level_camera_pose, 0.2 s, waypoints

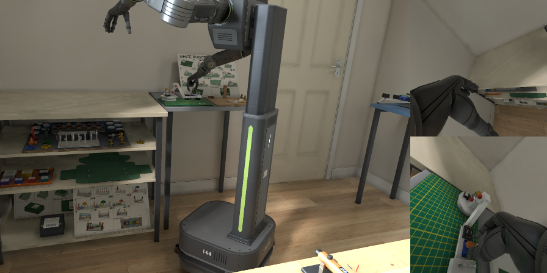R -60 335 2085, 0 100 10, -99 -1 10, 10, tips 12 23 105, 13 56 105, 5 36 62, -9 34 56, -18 33 50. L -344 9 1434, 0 100 0, 87 0 -50, 81, tips 13 10 103, 18 -89 104, 3 -90 105, -11 -90 102, -24 -88 86. Base. Camera 1205, 2 29 96, 100 -6 0
R485584771500600510401499510010t500500500i500500500m500500500r500500500l500500500 L414502609500600500587500450081t500500500i500500500m500500500r500500500l500500500 B500500500

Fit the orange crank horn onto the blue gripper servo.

R485583771499600509400499506011t500499500i499500500r500500499l501500499 L414502608500600500587500450081
